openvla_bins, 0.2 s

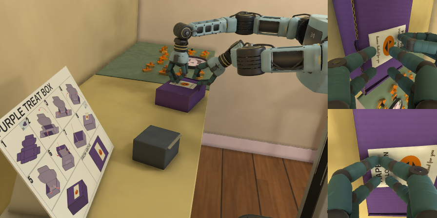R 58 -139 1498, -11 91 40, 91 26 -33, 0, tips 19 -12 131, 19 2 128, -19 12 131, -19 -10 131. L 156 -137 1453, -70 48 53, -58 -81 -4, 17, tips 19 17 131, 19 -17 131, -19 -17 131, -19 16 131. Base. Camera 1406, 8 -91 -40

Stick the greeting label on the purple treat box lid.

128 128 128 128 128 128 18 128 128 128 128 133 129 128 128 128 128 128 128 128 128 128 128 128 128 39 128 128 128 128 128 128 128 128 128 128 128 128 128 128 128
